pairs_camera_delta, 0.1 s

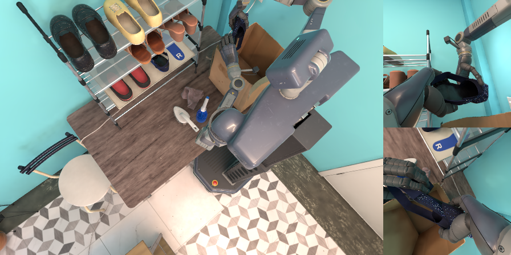R 258 -517 1242, 49 55 67, -77 -9 63, 50, tips 15 19 124, 21 84 125, 3 84 126, -13 80 122, -28 80 110. L 200 -439 1215, 5 -79 61, 41 58 71, 49, tips 17 -11 125, 21 -76 126, 4 -75 126, -12 -73 121, -27 -68 109. Base. Camera 1467, 5 -30 -95

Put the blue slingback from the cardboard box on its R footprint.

R: position x=+0 y=+0 z=+0 rotation rx=+0.0 ry=-0.1 rz=+0.0 grip=+33 thumb thumb_x=+0 thumb_y=-19 thumb_z=+0 index index_x=+0 index_y=+14 index_z=+0 middle middle_x=+0 middle_y=+14 middle_z=-1 ring ring_x=+1 ring_y=+15 ring_z=+0 little little_x=+0 little_y=+15 little_z=-2 | L: position x=+0 y=+0 z=-1 rotation rx=+0.1 ry=+0.0 rz=-0.1 grip=-15 thumb thumb_x=+3 thumb_y=-53 thumb_z=-19 index index_x=-1 index_y=+30 index_z=-9 middle middle_x=+1 middle_y=+17 middle_z=-5 ring ring_x=+0 ring_y=+6 ring_z=-1 little little_x=+0 little_y=+2 little_z=+0 | base forward=+0 left=+0 turn_left=+0.0
